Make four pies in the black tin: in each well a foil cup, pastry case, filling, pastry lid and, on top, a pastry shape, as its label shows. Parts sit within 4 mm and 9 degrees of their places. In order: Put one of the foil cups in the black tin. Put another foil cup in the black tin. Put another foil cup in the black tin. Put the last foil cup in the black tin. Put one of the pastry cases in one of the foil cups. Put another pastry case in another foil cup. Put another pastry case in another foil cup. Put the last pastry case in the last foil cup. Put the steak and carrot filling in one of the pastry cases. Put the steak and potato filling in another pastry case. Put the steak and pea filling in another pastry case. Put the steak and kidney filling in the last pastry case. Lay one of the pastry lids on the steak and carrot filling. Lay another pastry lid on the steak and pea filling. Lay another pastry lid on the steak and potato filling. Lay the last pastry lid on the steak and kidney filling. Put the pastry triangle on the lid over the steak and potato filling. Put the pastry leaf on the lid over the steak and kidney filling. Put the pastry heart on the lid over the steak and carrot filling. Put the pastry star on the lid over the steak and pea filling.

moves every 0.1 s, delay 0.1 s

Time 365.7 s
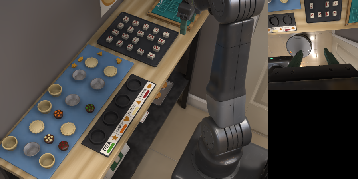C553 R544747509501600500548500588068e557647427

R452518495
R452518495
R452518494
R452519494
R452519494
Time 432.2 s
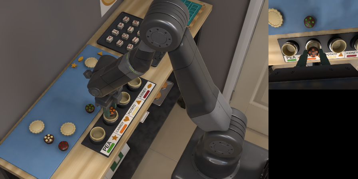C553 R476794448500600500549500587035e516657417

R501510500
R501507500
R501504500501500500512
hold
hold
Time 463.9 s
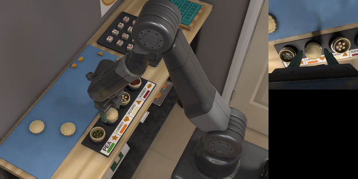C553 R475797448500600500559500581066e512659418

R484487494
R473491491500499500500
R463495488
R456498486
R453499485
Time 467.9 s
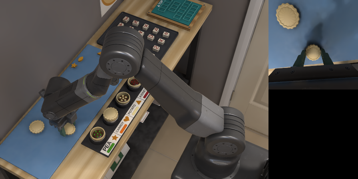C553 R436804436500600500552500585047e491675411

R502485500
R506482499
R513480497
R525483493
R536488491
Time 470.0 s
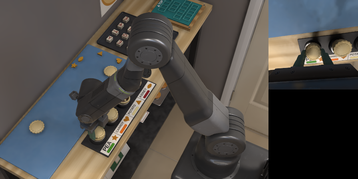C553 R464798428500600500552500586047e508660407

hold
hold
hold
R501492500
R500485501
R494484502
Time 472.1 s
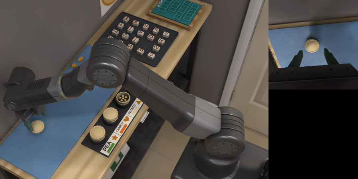C553 R408796438501600500549500587066e481686412

R500505501
hold
hold
hold
R501504499500505500500
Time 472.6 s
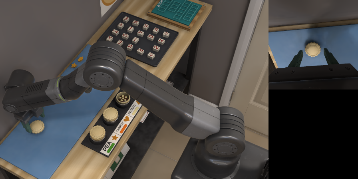C553 R407799439500600500549500587066e479688412

R501509499500510500500
R501511500500508500500
R502510500
R502507500
R501503500
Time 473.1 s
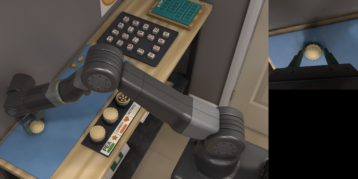C553 R407804438500600500557500582066e478691412

R501501500
hold
R501499500500500500480
hold
hold
hold
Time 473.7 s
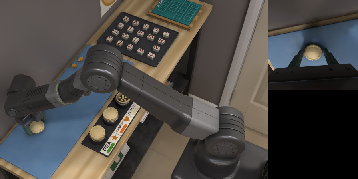C553 R407805438500600500557500582066e477691412

hold
hold
hold
hold
R501496501
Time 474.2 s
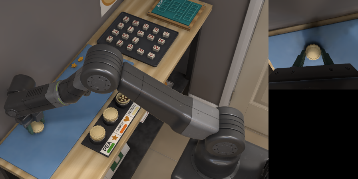C553 R407805438500600500557500582049e477691412

R501492501
R501487500
R502484500
R506480502
R513478505
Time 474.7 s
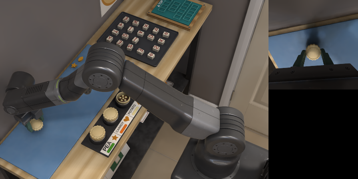C553 R407800438500600500557500582047e479689412

R525480509
R536485513
R544491517
R548496518
R549499518
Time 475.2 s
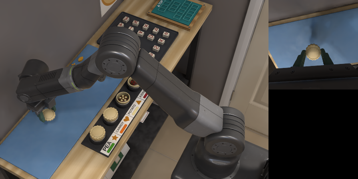C553 R422791444500600500557500582047e490676414

R548499518
R548499518
R548499518
R548500518
R548500518
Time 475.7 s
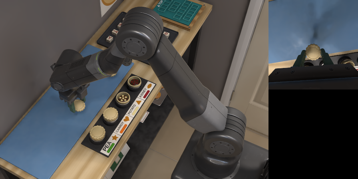C553 R448791454500600500557500582047e503666420

R548499518
R548499517
R547500517
R544501516
R536503513
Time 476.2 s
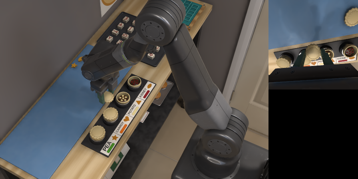C553 R474792464500600500557500582047e515659425

R528505510
R517507506
R508508502
R502505500
hold
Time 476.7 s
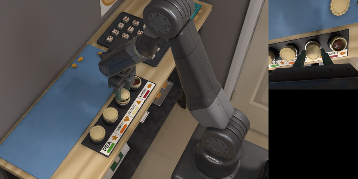C553 R487795468500600500557500582047e519659429

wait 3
R500500499
hold
hold
R501499499
hold
hold
R501504499
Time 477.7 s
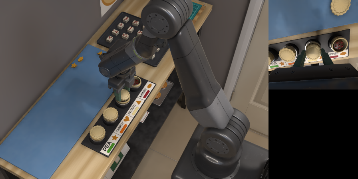C553 R487795468500600500557500582047e518659430

R501508499
R500507499
R500503500500500501519
R501501500
hold
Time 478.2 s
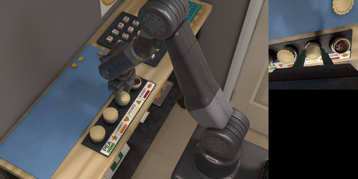C553 R487798468500600500557500582047e516660431

hold
hold
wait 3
R501492499
R500485500
R498484507
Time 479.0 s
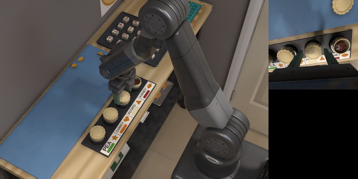C553 R487797468499600500557500582066e517660430

R495487516500499499500
R491491527
R488495535
R485497542
R484499546
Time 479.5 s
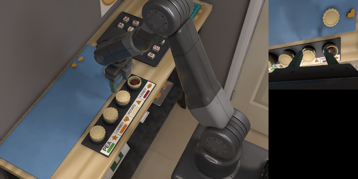C553 R483791479500600500557500582066e518660434

R484502545
R486506541
R489511533
R492514523501499501500
R496513512
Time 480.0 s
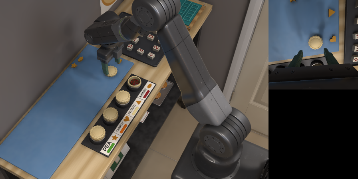C553 R475794503501600499557500582066e512671448

R499510504
R500506500
hold
hold
hold
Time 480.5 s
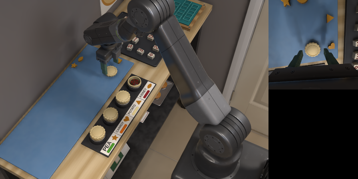C553 R473799506500600500556500583066e510675451

hold
R500504499500498500500
R500509498500495500500
R500511498
R500510498
R500507499
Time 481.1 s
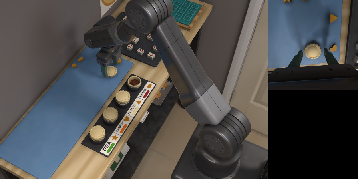C553 R473803506500600500552500585066e508676452

R500504499
hold
hold
R501499499500500500480
hold
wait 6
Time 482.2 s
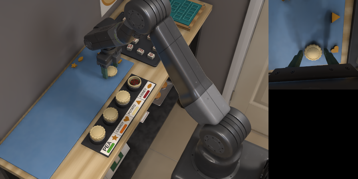C553 R473805506500600500552500585066e507678453

hold
hold
hold
hold
hold
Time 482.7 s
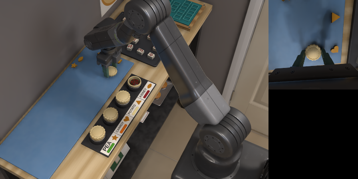C553 R473805506500600500552500585049e507678453

R500496500500500500497
R500492500
R501487499
R502484498
R506482495
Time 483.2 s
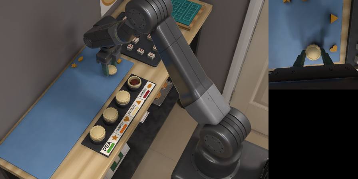C553 R473802506500600500552500585048e509676452

R511480492
R521483485
R531489478
R536494474
R537498474
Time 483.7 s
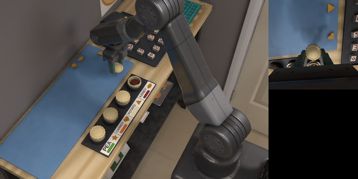C553 R482793500500600500552500585047e516667446

R532502478
R525503482
R516504488
R509505493
R504503497
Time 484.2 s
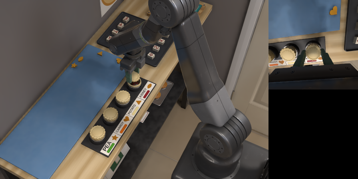C553 R497794489500600500552500585047e523661441

R502501498
hold
hold
R500503499
R500507499
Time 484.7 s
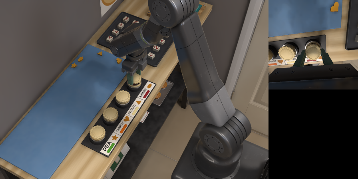C553 R498796488500600500552500585047e523661441

R501507499
R501504500500500500519
hold
hold
hold
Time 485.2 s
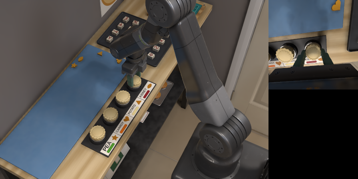C553 R498799488500600500552500585050e522663443

hold
hold
R501492499
R500485500
R496483504
R490487511501500500465
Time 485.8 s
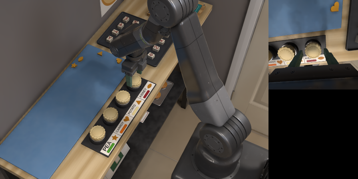C553 R498795489500600500552500585066e523661442

R484491520500499500500
R479495526500499500500
R474497531
R472498534500499500500
R471499535
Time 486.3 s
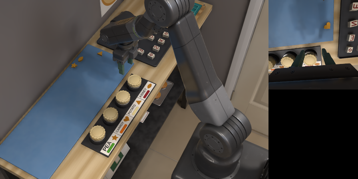C553 R488791500500600500551500586043e520665446

R471500535
R471499534501499501500
R471500534
R473503533
R475507531500499500500
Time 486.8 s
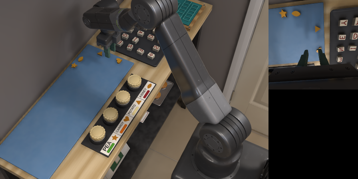C553 R472791520500600500550500587031e511677457

R480511524
R486514516
R493512508
R498509503
R500504500
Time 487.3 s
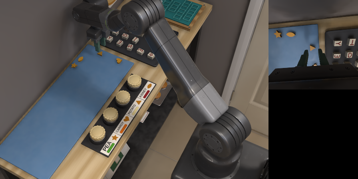C553 R462797532500600499549500587031e504691465

hold
hold
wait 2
R500499498
hold
hold
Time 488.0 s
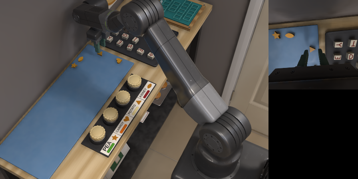C553 R462799532500600500549500587031e504692465

hold
R501505498501501500500
R500510497501502500500
R500512497500502500500
R500511498
R501508499
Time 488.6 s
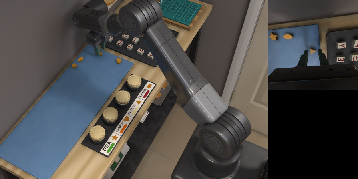C553 R462803532500600500551500586031e503693465

R500504499
R500501499
hold
R501499499500500500487
hold
hold
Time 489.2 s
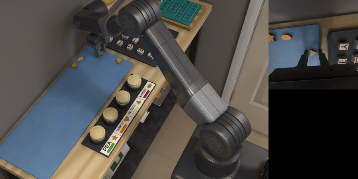C553 R462805532500600500551500586031e502695466

R500499499
hold
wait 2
R501496499
R501492499
R500487499
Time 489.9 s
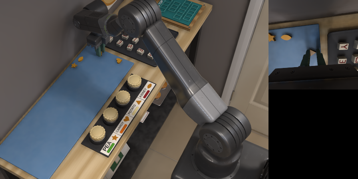C553 R462805532500600500551500586019e503694466

R500484498
R502479494500501500500
R506476488500503500500
R510478475500506500500
R515483462500508500500
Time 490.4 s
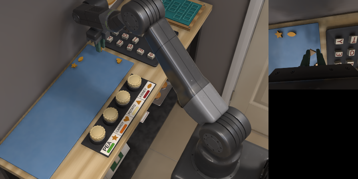C553 R463795530500600500553500585019e505688463

R519490454500509500500
R521496450500510500500
R521499449500510500500
R521499449500510500500
R521499449500510500500
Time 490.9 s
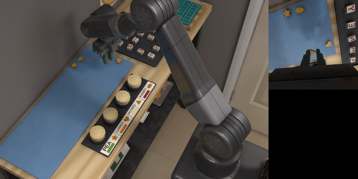C553 R472791505500600501567500574019e512671448

R521499449500510500500
R520500451499510500500
R519501454499510500500
R517502462499509500500
R513502469500508500500
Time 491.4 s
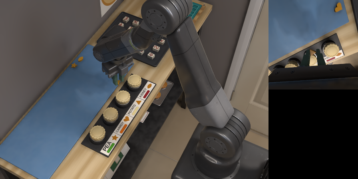C553 R483791478499600501580500560019e519660433

R509504479500506499500
R505505488499504500500
R503504495499502500500
hold
hold
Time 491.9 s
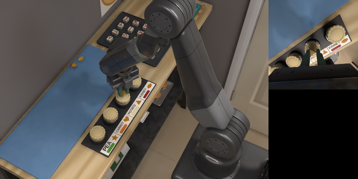C553 R487794468500600500586500551019e520658429

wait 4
R500500500
hold
hold
hold
R501502500
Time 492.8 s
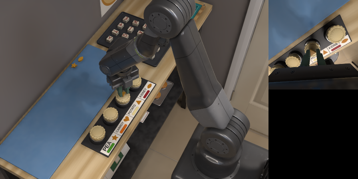C553 R487794469500600500586500552019e520658429

R501505500
R501504499
R501502499500500500512
hold
hold
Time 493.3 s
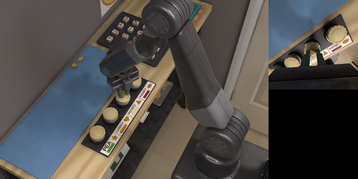C553 R487796469500600500586500552019e519659430

hold
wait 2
R501494499
R500488500501501500540
R496486505501503500540
R490487513500507500540
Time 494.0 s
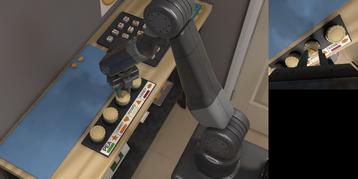C553 R487793469500600500586500551031e520658429

R482491522500514500540
R476495529500519500538
R471497536500522500500
R469498540500524501500
R467499541500525501500
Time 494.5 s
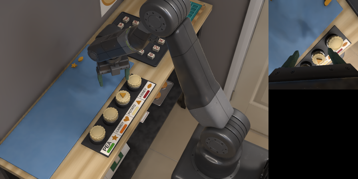C553 R476789482500600500597499525092e516662434

R467500541500525500500
R467500540500524500500
R467500540501524501500
R469503539501525501500
R471508535500525500500
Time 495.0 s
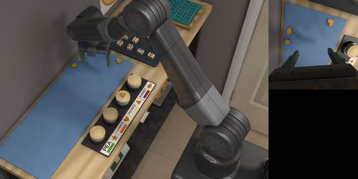C553 R458789505500600500598500478092e505675447

R478515527500523500500
R486519518501521501500
R493516509501516501500
R498511502501509501500
R500506499501504500500
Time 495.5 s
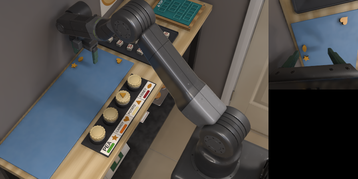C553 R447797519500600500581500441092e497690457

hold
hold
hold
R501504499500497501500
R502510499500494501500
